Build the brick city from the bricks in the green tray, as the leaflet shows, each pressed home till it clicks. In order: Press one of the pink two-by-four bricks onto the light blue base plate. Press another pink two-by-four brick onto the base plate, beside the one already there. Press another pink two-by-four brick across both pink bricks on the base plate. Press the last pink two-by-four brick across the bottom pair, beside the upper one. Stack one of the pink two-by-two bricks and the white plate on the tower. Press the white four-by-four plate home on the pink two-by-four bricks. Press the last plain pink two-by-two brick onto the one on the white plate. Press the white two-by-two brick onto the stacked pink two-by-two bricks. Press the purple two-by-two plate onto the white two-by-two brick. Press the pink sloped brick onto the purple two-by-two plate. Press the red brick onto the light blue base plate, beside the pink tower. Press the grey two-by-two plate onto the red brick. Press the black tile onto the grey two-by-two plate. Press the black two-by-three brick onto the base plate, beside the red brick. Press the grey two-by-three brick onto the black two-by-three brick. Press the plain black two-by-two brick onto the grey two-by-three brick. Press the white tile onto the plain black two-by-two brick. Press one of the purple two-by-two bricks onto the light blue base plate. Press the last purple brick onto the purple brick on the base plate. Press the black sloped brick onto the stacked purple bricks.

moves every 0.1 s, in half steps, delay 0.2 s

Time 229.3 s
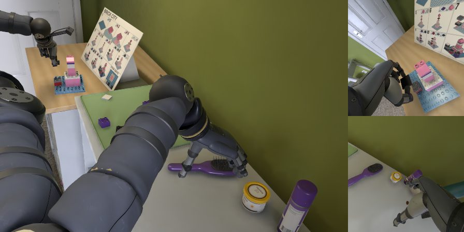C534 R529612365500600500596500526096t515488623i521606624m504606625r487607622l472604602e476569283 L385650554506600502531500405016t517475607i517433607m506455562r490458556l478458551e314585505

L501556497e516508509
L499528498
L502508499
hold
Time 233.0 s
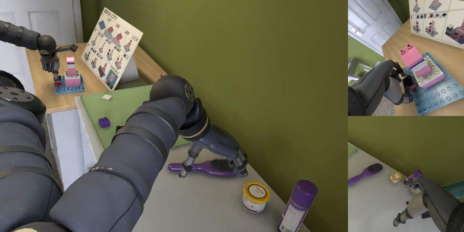C534 R529613365500600500596500526096t515488623i521606624m504606625r487607622l472604602e476569283 L385665554501600500532499405009t517470607i518436608m506457574r490460566l479461560e320588508

Lt500502500i500502500m500499500r499500500l500500499
Lr500500501l500500501
Lt500497501m500500501r500500501l500500501
Lt500498499i500501499
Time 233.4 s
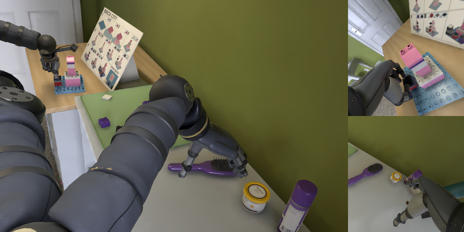C534 R529613365500600500596500526096t515488623i521606624m504606625r487607622l472604602e476569283 L385665554501600500532499405009t517471606i518438608m507456574r490460566l479461559e320588508

Lt501495498i501503498m500500498r500500498l500500498
L500502500t500501500i500501500m499500500r500501500l501500500
L500512500t500499500i500502500m500500499r500500499l501500499
L500520500t500500501i500499501m500500502r500500501l500500501
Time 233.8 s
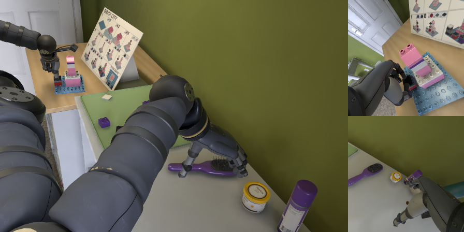C534 R529613365500600500596500526096t515488623i521606624m504606625r487607622l472604602e476569283 L385665554501600500532499405004t518467605i518440607m507456573r490460565l478461559e320588508

L498524501t500498500i500501500m500500501
L497528499t500499500i500499501
L497526499t500500501i499498502
hold
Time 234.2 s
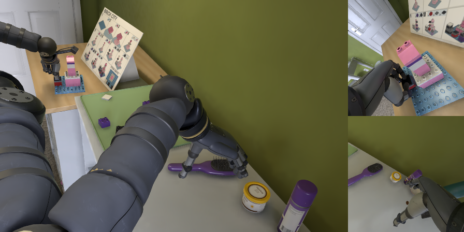C534 R529613365500600501596500526096t515488623i521606624m504606625r487607622l472604602e476569283 L385667554501600500532500405003t518467605i519441606m506457574r490460566l478461559e321589508

L497516499i499497503
L498510501t501499501i500500502m500500499r500500499l501500499
L498504501t500496499i500502500m500500497r500500497l501500497
L497500499i500503500
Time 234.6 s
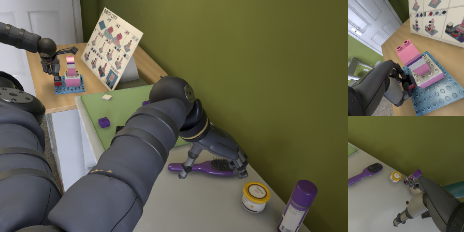C534 R529613365500600501596500526096t515488623i521606624m504606625r487607622l472604602e476569283 L385667554501600501532500405002t517466605i518440606m506457574r490460566l478461560e321589508

Lt500497499m500500497r500500497
L500500500t500504502i499497503m500500502r500500502l500500502
L500500500i499495503r500500502l500500502
Li499494503m500500502
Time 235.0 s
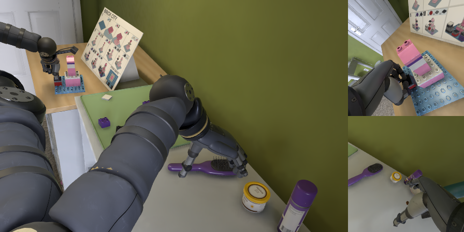C534 R529613365500600500596500526096t515488623i521606624m504606625r487607622l472604602e476569283 L385667554501600500532499405000t518462604i519443605m506457571r490460563l479461557e320589508

L498498501i499495503m500500502r500500502l500500501
L499478503r500500501
L499458503
L500454500i500501499
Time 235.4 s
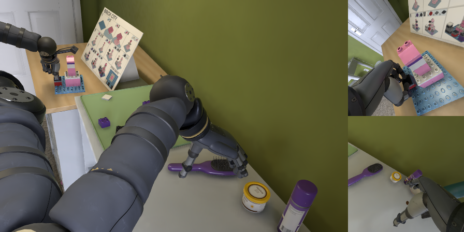C534 R529613365500600500596500526096t515488623i521606624m504606625r487607622l472604602e476569283 L385666554501600500532499405005t518467606i518438609m506457574r490460566l479461559e320589508

L501462497i500502498
L502474499
L500484500i500502499
L498492501i500501500
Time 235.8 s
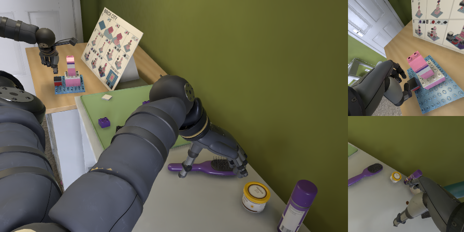C534 R529613365500600500596500526096t515488623i521606624m504606625r487607622l472604602e476569283 L385657554501600500532499405005t518467606i518438608m506457574r490460566l479461559e318587507

hold
hold
hold
Lt500501502i500499502
Lt500508509i498490511m499500510
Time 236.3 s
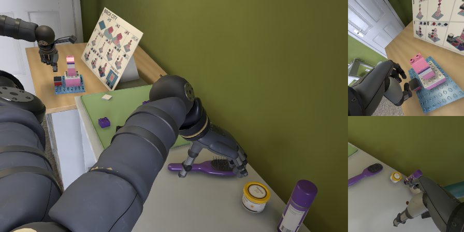C534 R529613365500600500596500526096t515488623i521606624m504606625r487607622l472604602e476569283 L385656554501600500532499405004t518467606i518439608m506457574r490460566l479461559e318587507

Lt501522517i499475517m498486535
Lt500535516i502463514m499463547
Lt498533509i506468505m499441539
Lt498521501i504483499m500449517
Lt498511498i505493498m502470503
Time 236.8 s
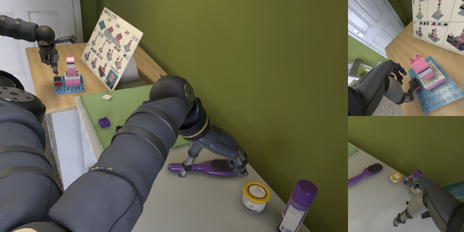C534 R529613365500600500596500526096t515488623i521606624m504606625r487607622l472604602e476569283 L385656554501600500532499405043t518487623i517413626m505446608r490460566l479461559e318587507

Lt499506498m502489499
Lt499504499
hold
hold
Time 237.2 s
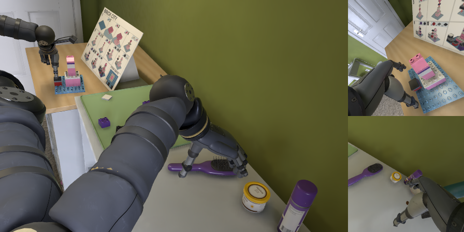C534 R529613365500600500596500526096t515488623i521606624m504606625r487607622l472604602e476569283 L385656554501600500532499405096t516510624i523395624m506395626r490460566l479461559e318587507

hold
L500476500t500492501i500513501m500508500
L502450499t500489501i500516501m500512500
L503424497500502500500t500488501i500514501m500512500
L511412490501506502500t500488500i500512500m500512500
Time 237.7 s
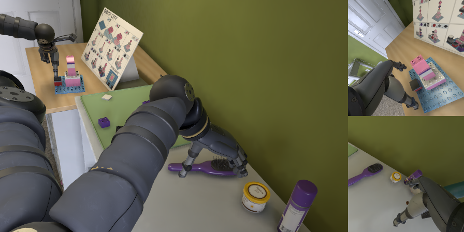C534 R529613365500600500596500526096t515488623i521606624m504606625r487607622l472604602e476569283 L385651554501600500532499405088t515505624i524405625m506401625r490460566l479461559e317586506

L535424472501518502500t500488500i500513500m500512500e504484505
L560452455500530500500t500487500i500512500m500512500e517486513
L571476444500536500500t500487500i500505500m500512500
L574490441500536500500t499500500m500501500
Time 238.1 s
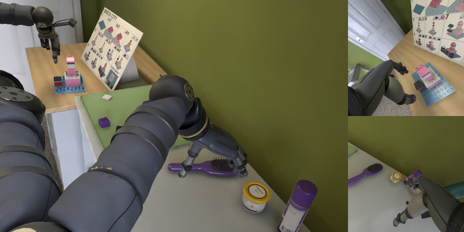C534 R529612365500600500596500526096t515488623i521606624m504606625r487607622l472604602e476569283 L390636550500600500523500403062t515493624i524419625m506414625r490460566l479461559e316583506

L572500440500536500500t500491499i499506499m500505499r500500499l500500499
L571504438500538500500t500499500i500503500m500504500r500499500l500500501
L568504437498538501500t500496500
L568504435497536499500t501491499i500504500m500504499l501500500
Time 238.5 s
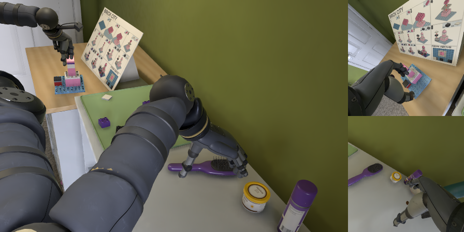C534 R529613365500600500596500526096t515488623i521606624m504606625r487607622l472604602e476569283 L406635537500600500495500400046t515484624i523425625m506421625r490460565l479461559e322583510

L568504435499536498500t502476495i499511498m500510497r500500497l501500497e542500516
L565504434500538500500t500501500i500499500m500499500r500501500l500500499e542498516
L563504432500538500500t499508501m500497501l500500501e548502514
L562506430500536500500r500500502e548506514
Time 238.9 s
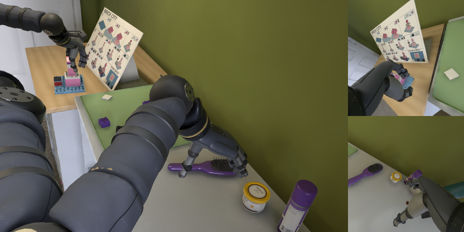C534 R529613365500600500596500526096t515488623i521606624m504606625r487607622l472604602e476569283 L422636521500600500464500407022t516468622i523432624m506430623r490460564l479461558e334584514

Re500502500 L562504430499536498500l500500501e553504510
L561504429500538500500e554504512
L559504427500538500500e557506509
L559504427500536500500e560506508
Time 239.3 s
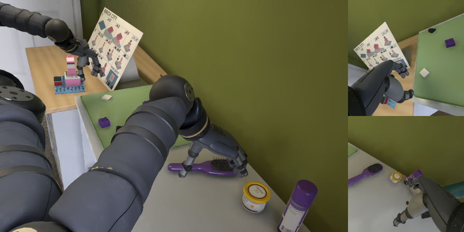C534 R529613365500600500596500526096t515488623i521606624m504606625r487607622l472604602e476569283 L434637507500600500443500418042t515482624i524425625m506425625r490460566l479461560e343584516

L556506426500536500500e563506504
L556504426499538498500e562506501
L555502424499538498500e565504497
L553506423498536501500e567504497
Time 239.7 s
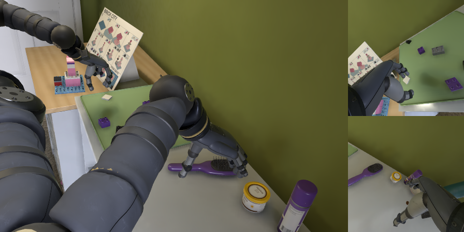C534 R529612365500600500596500526096t515488623i521606624m504606625r487607622l472604602e476569283 L447637491500600501422500437042t515482624i524425625m506425625r490460566l479461560e356586518

L550506422500536500500e564502496
L548506423500538500500
L549508420499538498500
L548514421499536498500
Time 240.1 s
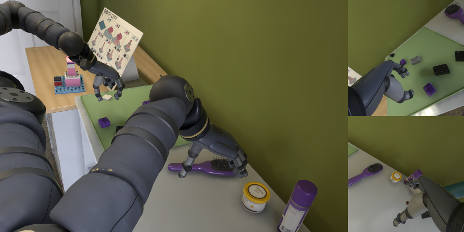C534 R529613365500600500596500526096t515488623i521606624m504606625r487607622l472604602e476569283 L459639472499600501407500464042t515482624i524425625m506425625r490460566l479461560e374586516

L543526425500534500500
L535536434500530500500e554518480
L523540458499520498500e531520486
L510540479497510499500e514522491
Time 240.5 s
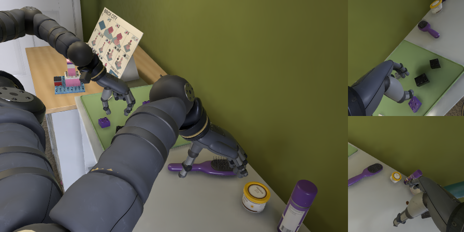C534 R529613365500600500596500526096t515488623i521606624m504606625r487607622l472604602e476569283 L468643457499600501401499487042t515482624i524425625m506425625r490460566l479461560e385589513

L502526493
hold
hold
hold
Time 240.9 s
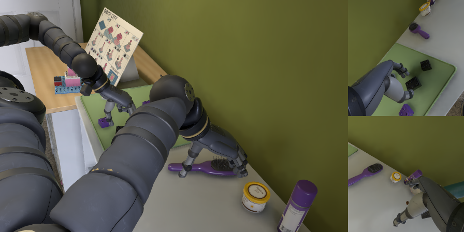C534 R529613365500600500596500526096t515488623i521606624m504606625r487607622l472604602e476570283 L470650453500600500400500494042t515482624i524425625m506425625r490460566l479461560e390593511

L499510498502498499500
L499520498
L499524498500498500500
L500522500
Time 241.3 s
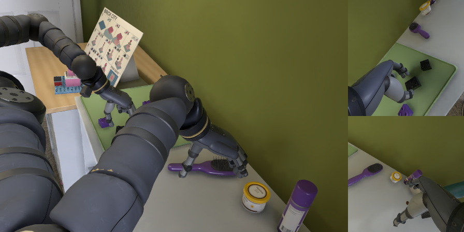C534 R529613365500600500596500526096t515488623i521606624m504606625r487607622l472604602e476570283 L470652453500600501400500493042t515482624i524425625m506425625r490460566l479461560e390595510

L500520500
L500514500
hold
hold
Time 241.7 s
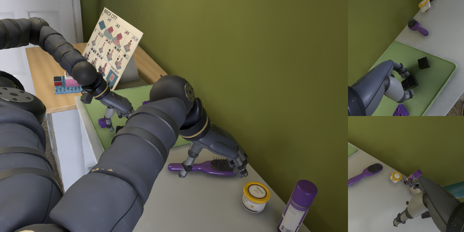C534 R529613365500600500596500526096t515488623i521606624m504606625r487607622l472604602e476570283 L470656453500600500400500492042t515482624i524425625m506425625r490460566l479461560e390598510

Lt500495500i500504500m500504500
Lt500494500i500505500
Lm500505500
Lt500496500i500505500m500505500
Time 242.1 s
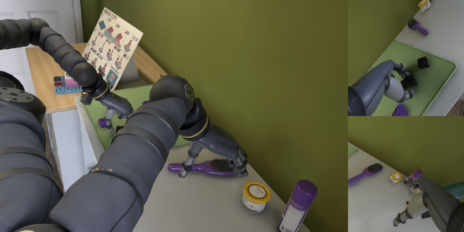C534 R529613365500600500596500526096t515488623i521606624m504606625r487607622l472604602e476570283 L470656453500600500400500492036t515478624i524428625m506427625r490460566l479461560e390598510

Lt500496500i500505500
Lm500505500
Lt501494499m500503499
Lt502478493i499510497m499509496r500500498l500500498
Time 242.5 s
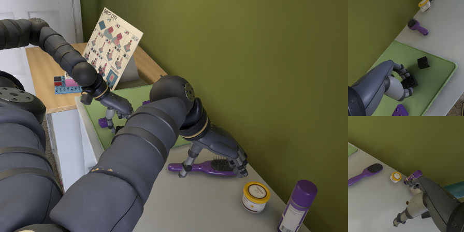C534 R529613365500600500596500526096t515488623i521606624m504606625r487607622l472604602e476570283 L470656453500600500400500492029t515476624i524432626m506431625r490460566l479461560e390598510

Lt504464485i498517494m499516493r500500497l501500497
Lt505460482i497520493m499518492
Li497521493m499520492r500500497l501499497
Lr500500497
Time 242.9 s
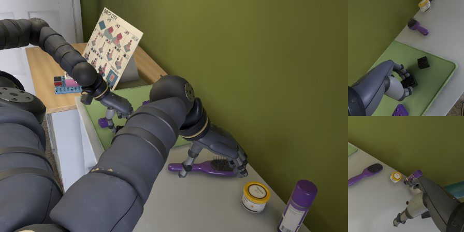C534 R529613365500600500596500526096t515488623i521606624m504606625r487607622l472604602e476570283 L470656453500600500400500492025t515473624i524433625m506432625r490460564l479461557e390598510

Ll500500498
Li498522492r500500497l500500498
hold
L498496501r500500497l500499498
L496478506
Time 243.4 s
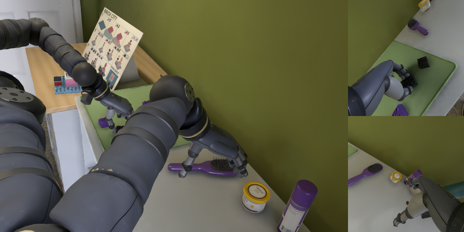C534 R529613365500600500596500526096t515488623i521606624m504606625r487607622l472604602e476570283 L470656453500600500400500492025t515473624i524432625m505433625r491460560l479460554e390598510

L490458514
L473450536500498500500t504462482r499499499l500499498
L451452558e426460529
L439462578500496500500e402464530
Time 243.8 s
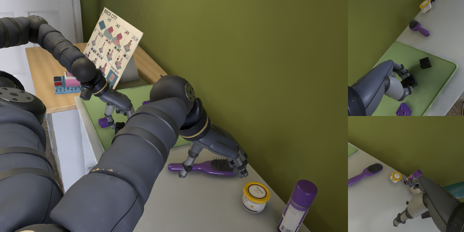C534 R529613365500600500596500526096t515488623i521606624m504606625r487607622l472604602e476570283 L468650455500600500400500492025t515473624i524433625m505433625r491460558l479459553e386593512

L433474584500496500500t504462483r500499499l500499499e389470524
L432484587500496500500e384474515
L432486587500496500500
L432488587499496503500r500498499
